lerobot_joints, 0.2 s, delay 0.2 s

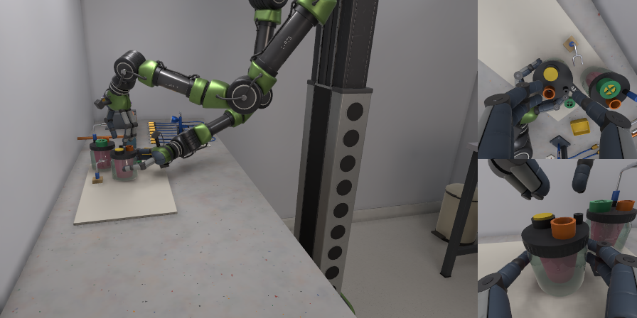R joints -20 0 71 113 -25 -22, 625 -20 905, 98 5 -18, 5 -100 0, 77, tips 0 -46 145, 12 48 146, -12 48 147. L joints -21 28 80 18 -72 152, 636 -31 998, 0 0 -100, 66 -75 0, 45, tips 0 31 145, 12 -31 146, -12 -30 146. Torso joints 726. Base. Camera 583 1108 1312, -28 -90 -33, -96 28 3
{"right_j1.pos": -20.1, "right_j2.pos": -0.3, "right_j3.pos": 71.4, "right_j4.pos": 113.3, "right_j5.pos": -24.9, "right_j6.pos": -22.2, "right_grip.pos": 61, "right_thumb_x.pos": 0.0, "right_thumb_y.pos": -46.5, "right_thumb_z.pos": 144.8, "right_index_x.pos": 11.5, "right_index_y.pos": 47.8, "right_index_z.pos": 146.2, "right_middle_x.pos": -11.5, "right_middle_y.pos": 47.8, "right_middle_z.pos": 146.7, "left_j1.pos": -21.4, "left_j2.pos": 27.5, "left_j3.pos": 80.4, "left_j4.pos": 18.1, "left_j5.pos": -72.1, "left_j6.pos": 152.5, "left_grip.pos": 36, "left_thumb_x.pos": 0.0, "left_thumb_y.pos": 31.5, "left_thumb_z.pos": 145.3, "left_index_x.pos": 11.5, "left_index_y.pos": -30.5, "left_index_z.pos": 146.5, "left_middle_x.pos": -11.5, "left_middle_y.pos": -30.4, "left_middle_z.pos": 146.3, "t1.pos": 726.3, "forward.pos": 0.0, "left.pos": 0.0, "turn_left.pos": 0.0}

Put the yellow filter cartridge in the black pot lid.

{"right_j1.pos": -23.2, "right_j2.pos": -2.0, "right_j3.pos": 73.6, "right_j4.pos": 115.1, "right_j5.pos": -23.1, "right_j6.pos": -23.5, "right_grip.pos": 50, "right_thumb_x.pos": 0.0, "right_thumb_y.pos": -22.4, "right_thumb_z.pos": 141.3, "right_index_x.pos": 11.5, "right_index_y.pos": 28.3, "right_index_z.pos": 144.7, "right_middle_x.pos": -11.5, "right_middle_y.pos": 27.8, "right_middle_z.pos": 146.0, "left_j1.pos": -32.0, "left_j2.pos": 28.2, "left_j3.pos": 71.9, "left_j4.pos": 11.9, "left_j5.pos": -61.8, "left_j6.pos": 161.6, "left_grip.pos": 40, "left_thumb_x.pos": 0.0, "left_thumb_y.pos": 34.9, "left_thumb_z.pos": 145.1, "left_index_x.pos": 11.5, "left_index_y.pos": -33.7, "left_index_z.pos": 146.3, "left_middle_x.pos": -11.5, "left_middle_y.pos": -33.6, "left_middle_z.pos": 146.1, "t1.pos": 726.4, "forward.pos": 0.1, "left.pos": 0.0, "turn_left.pos": 0.0}
